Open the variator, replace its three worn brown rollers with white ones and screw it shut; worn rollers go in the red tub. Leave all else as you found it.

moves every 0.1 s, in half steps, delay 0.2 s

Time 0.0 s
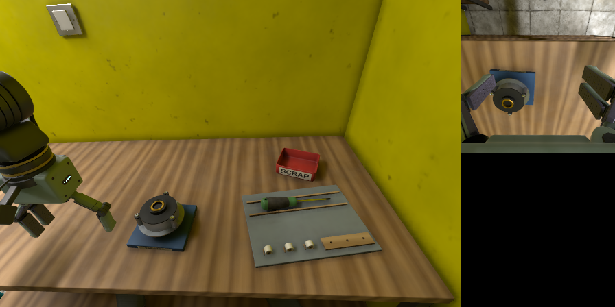C537 R423586314500600500400500506120e339552330

hold
R500494500
R500480500e500482500
R500464500e500464500
R500452500e500454500
R500448500e502452500
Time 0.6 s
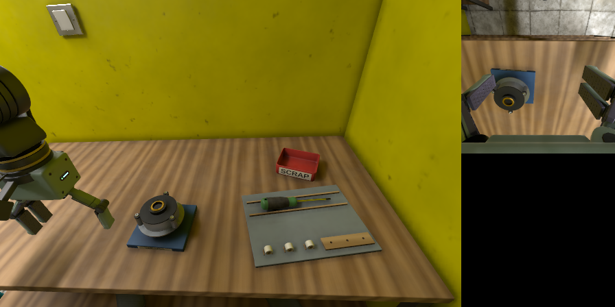C537 R423580314500600500400500506120e339548330

R500450500e502454500
R500460500e500458500
R500476500e498466502
hold
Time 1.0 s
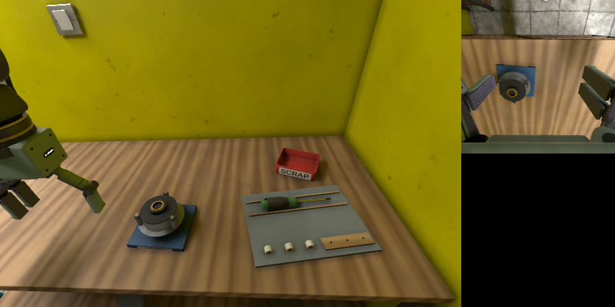C537 R423571314500600500400500506120e339538330

hold
hold
hold
hold
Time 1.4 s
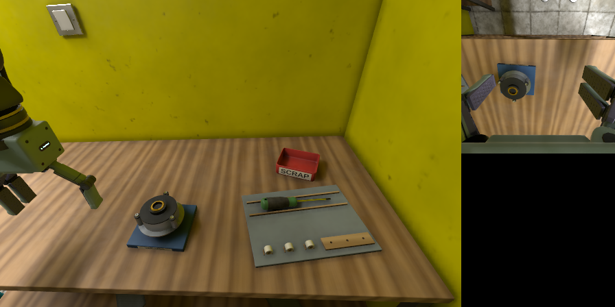C537 R423570314500600500400500505120e339536330

B500499499
B500496497
B499490494
B498484491
B498479488
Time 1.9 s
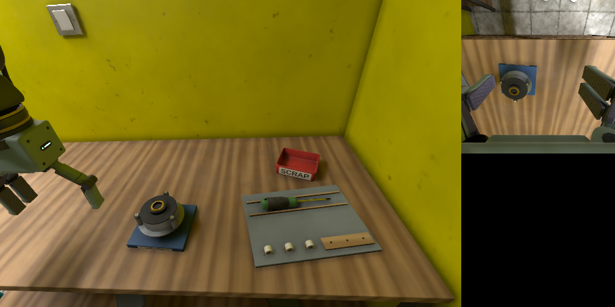C537 R427570313500600500400500507120e342536330

B497474484
B497470482
B496466480
B496463478
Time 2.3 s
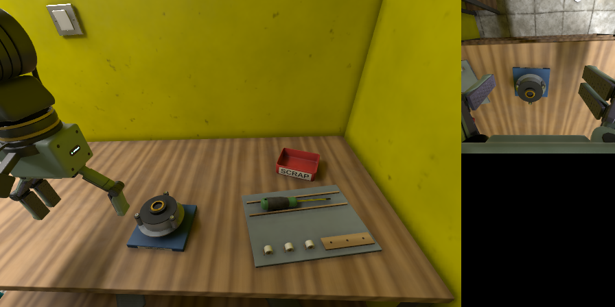C537 R442570308500600500401500511120e358536329

B496460476
B495459475
B495458474
B495458474
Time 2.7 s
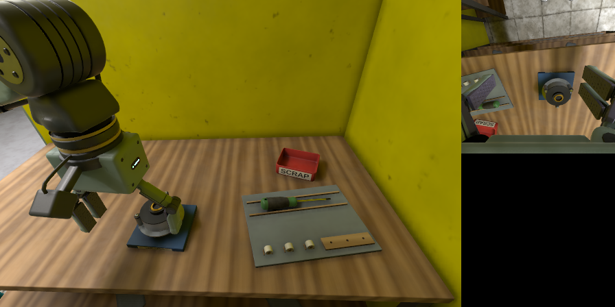C537 R466570300500600500402500518120e384536326

B495459475
B495460476
B496461477
B496464478
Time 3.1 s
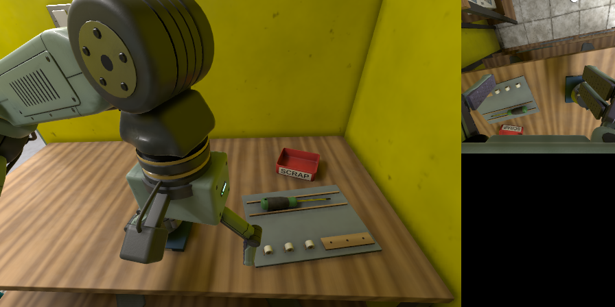C537 R491570288500600500403500525120e412536321

B497467480
B497472483
B498476486
B498481488
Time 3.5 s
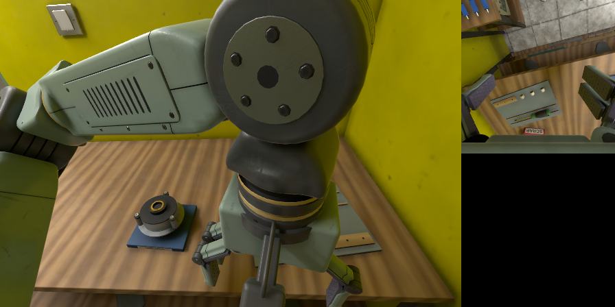C537 R512570277500600500405500532120e433536316

B498486491
B499492495
hold
hold
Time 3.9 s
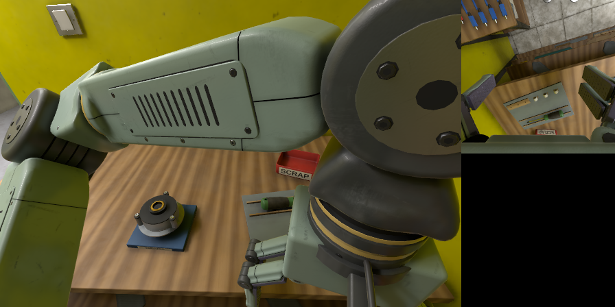C537 R519570273500600500406500534120e443536313

hold
hold
hold
hold
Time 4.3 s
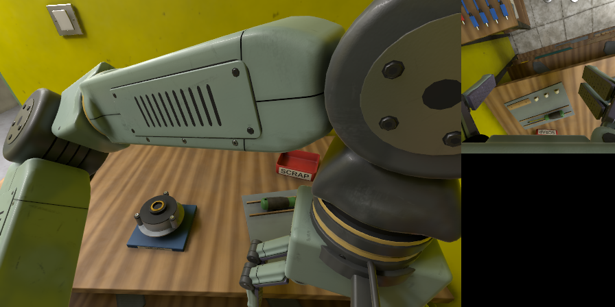C537 R519570273500600500406500534120e443536313

R500500502500498500460
R501500508500484500460
R500498518500466500460
R502496530500446500460
R503496540500428500460e481492495
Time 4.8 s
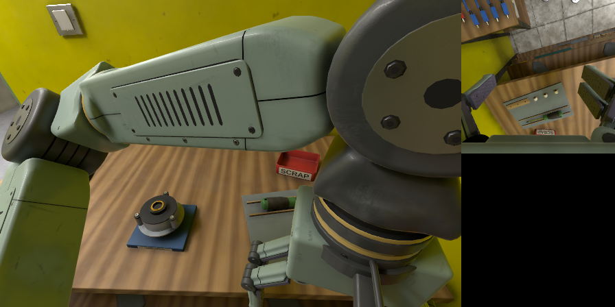C537 R519570274500600500403500526113e441535312

R502496546500416500460e486500498
R503496550500410500462e488504500
R503496550500406500500e485496496
R503498550502406500500e490498497
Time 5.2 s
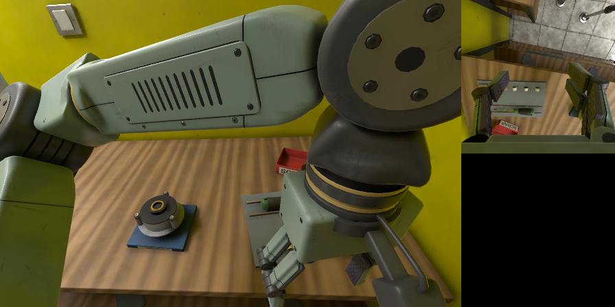C537 R520569283500600500404500471078e438534311

R503502550502406500500e489496495
R505504550500406500500e492502499
R503504552500406500500e497510505
R503508550502408500500e497508505
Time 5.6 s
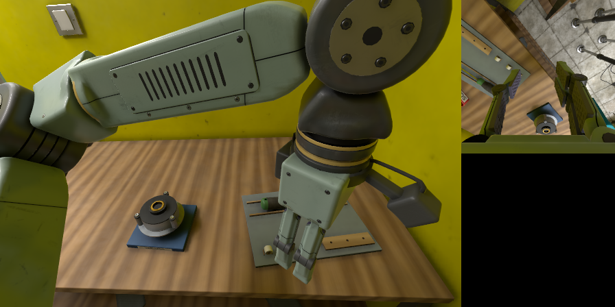C537 R521569295500600499455499411054e435533310

R503512550502404500500e494498497
R503512550502406500500e496502501
R503514552500404500500e498506502
R505516550500408500500e501512508
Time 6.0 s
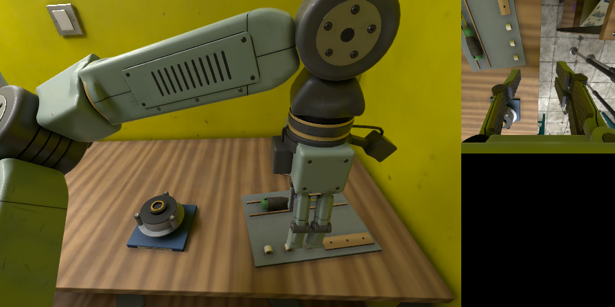C537 R521571305500600500515500401054e435534310

R503520550502406500500e500504502
R503522548502406500500e501514508
R503522550502406500500e503510506
R505526550500408500500e503504504
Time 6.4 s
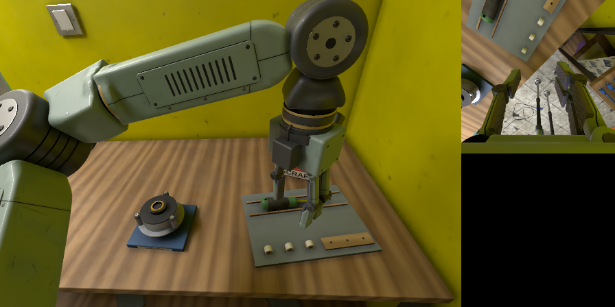C537 R522575316500600500576500435054e435537312

R503528550500406500500e505516509
R503530550500406500500e505514507
R503534552502404500500e504502501
R503534550502406500500e507510505
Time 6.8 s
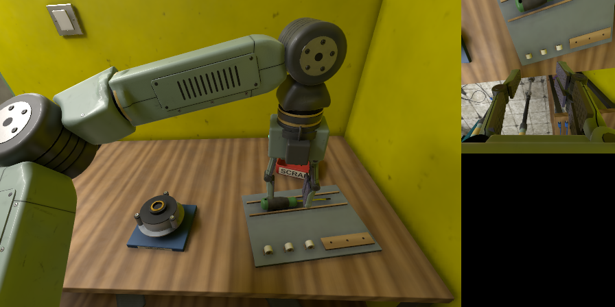C537 R523581329500600499600500509054e436539313

R503536548502408500500e508522511
R503540552500406500500e509518509
R505542550500406500500e511508505
R503544550502406500500e513504504
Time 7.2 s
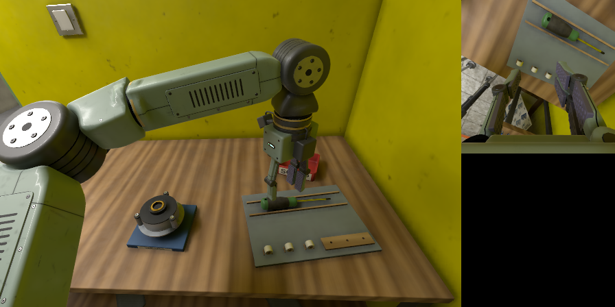C537 R524589340500600499570501571054e438542315

R503544550502408500500e513504504
R503544550502408500500e513508504
R502540542502420500500
R503536534502436500500e514498500
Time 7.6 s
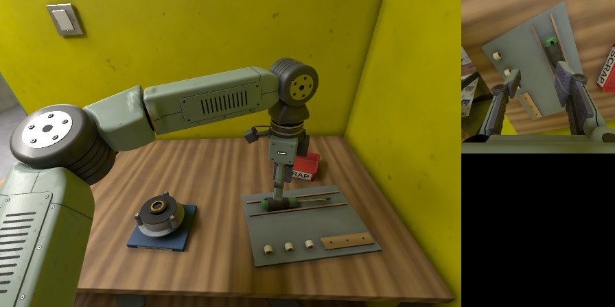C537 R524598349499600499516501599054e441543316

R501532520500462500500e509486495
R499528508500484500500e505480491
R500516500e501486494
hold
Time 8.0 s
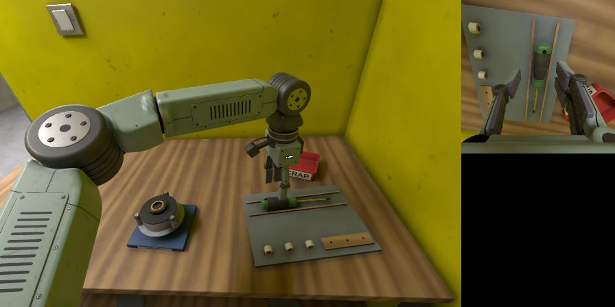C537 R525606355499600499477500597054e444542315

hold
R500500500
R500502500
R500510502500508500500
R501520504500514498500
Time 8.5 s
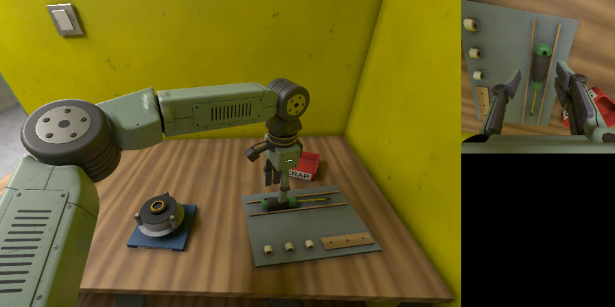C537 R525607355499600500476500597054e444541315

R501532506500518498500
R501540506502520500500
R501542504502514500500
R500538502
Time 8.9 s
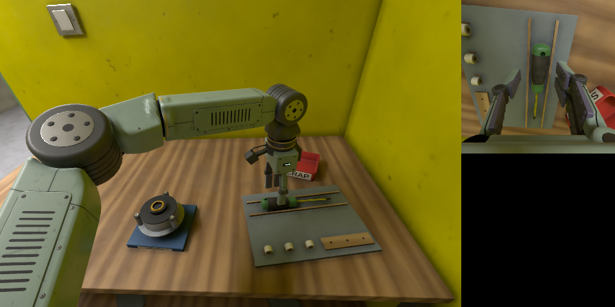C537 R525612356500600500487500599054e444545317

R500530500
R500524498
R500512500
hold
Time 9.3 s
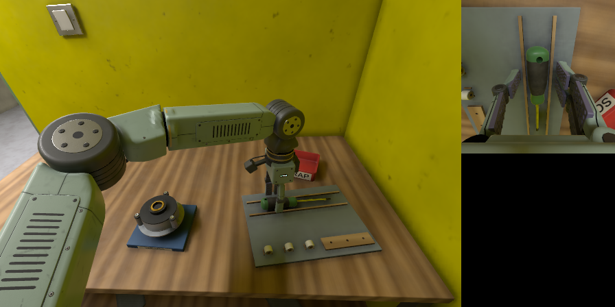C537 R525620356500600500491500600054e443548318

hold
hold
R500500500500500500464
hold
hold
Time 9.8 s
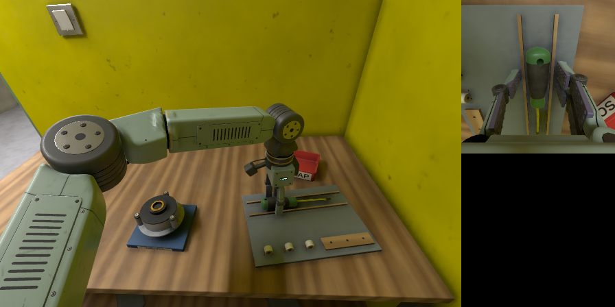C537 R525621357500600500491500600054e443548318

hold
hold
hold
hold
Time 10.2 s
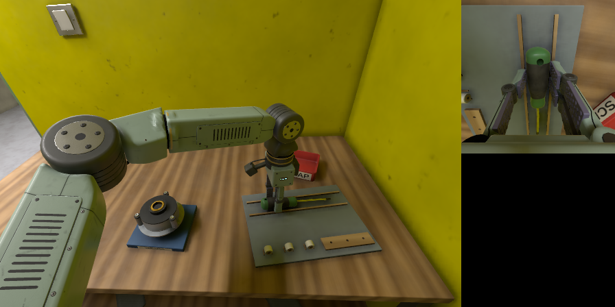C537 R525621357500600500491500600033e443548318

hold
hold
hold
hold
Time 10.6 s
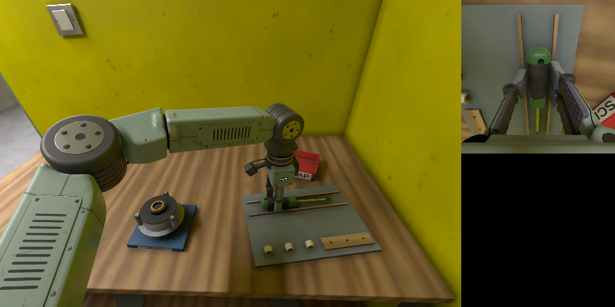C537 R525621357500600500491500600033e443548318

hold
R500480500
R500460498500504500500
R497450494500520500500
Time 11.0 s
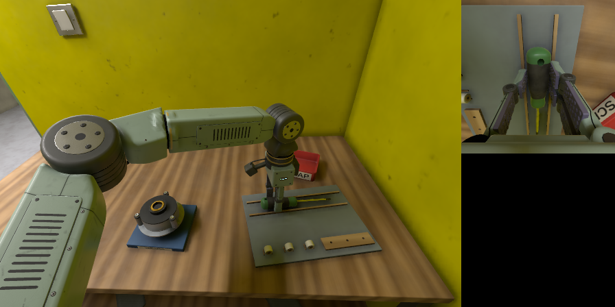C537 R525620357500600500491500600032e443547318

R493454491500540500500
R488456487500560500500e482502498
R486456486500578500500e476520505
R484456484500590500500e474518504
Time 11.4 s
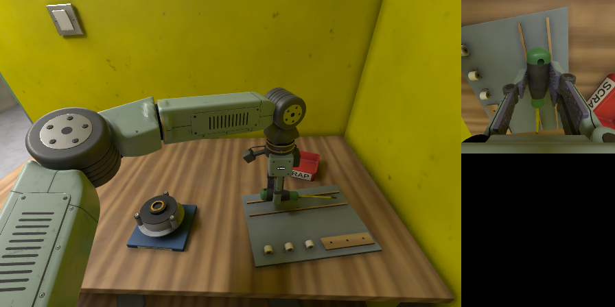C537 R523608354501600501526499597032e441545316

R483460482500592500500
R485462480500592500500
R485464480500594498500
R483470480500594498500
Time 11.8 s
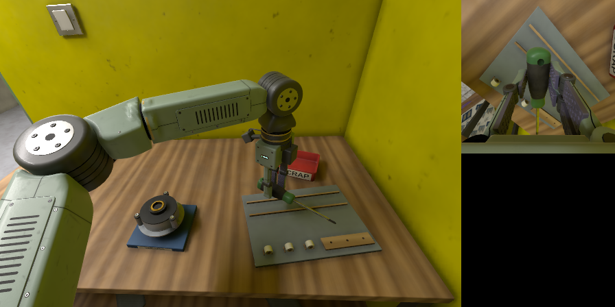C537 R520600351501600500577499564032e436547317

R483474482502592500500
R485476482502592500500
R485478480500594500500
R483484480500594500500e479504497
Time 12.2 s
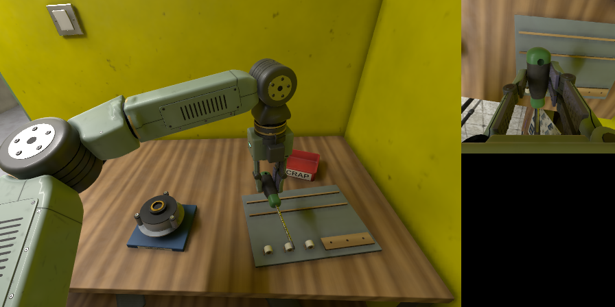C537 R516594346502600500600498490032e431548316

R483488482502594498500
R483490480502596498500
R483494480502594500500
R485496482502594500500
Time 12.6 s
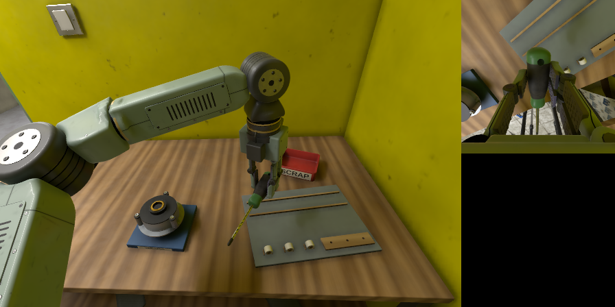C537 R513591342504600500575497434032e426550316

R485500482502592500500
R485502482502584500500e481510497
R488506484502574500500e483506496
R490510489502554500500e485498494
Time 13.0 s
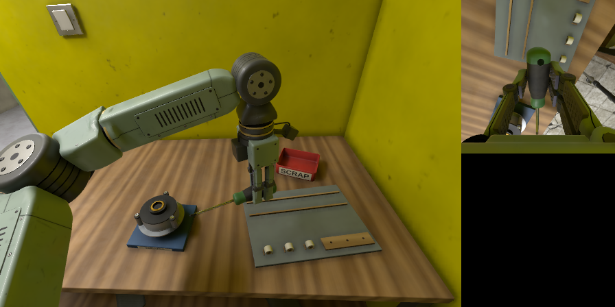C537 R509591338504600500510499401032e423554316

R493514495500534500500e487486492
R497508496500516500500e493486493
R500502498500506500500
hold
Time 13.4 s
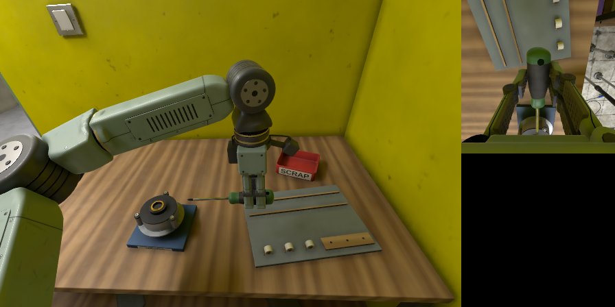C537 R508593337504600500487500401032e420552314

hold
R490500501499500492507
R480502503498500484500
R468506504496500474500
